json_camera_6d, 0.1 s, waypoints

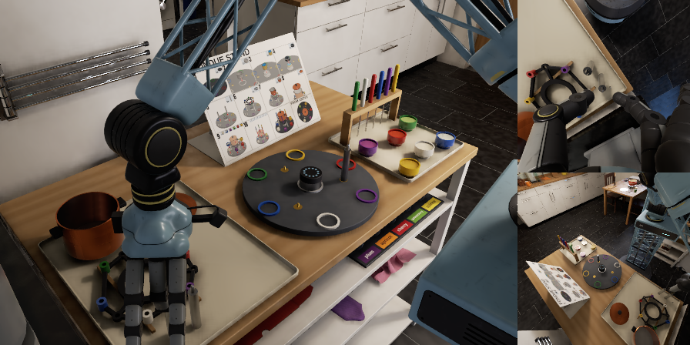R -150 187 736, -1 85 53, 5 53 -85, 32, tips 0 -29 176, 30 124 157, 0 26 178, -30 125 157. Camera 727, 0 -82 -57
{"arm": {"position": [-0.150, 0.187, 0.736], "rotation": [0.999, -0.021, 0.049, 0.052, 0.530, -0.847], "gripper": 0.032, "thumb": [0.000, -0.029, 0.176], "index": [0.030, 0.124, 0.157], "middle": [0.000, 0.026, 0.178], "ring": [-0.030, 0.125, 0.157]}}

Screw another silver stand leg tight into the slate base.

{"arm": {"position": [-0.152, 0.224, 0.762], "rotation": [0.999, -0.015, 0.042, 0.044, 0.531, -0.846], "gripper": 0.032, "thumb": [0.000, -0.029, 0.176], "index": [0.030, 0.124, 0.157], "middle": [0.000, 0.027, 0.178], "ring": [-0.030, 0.124, 0.158]}}
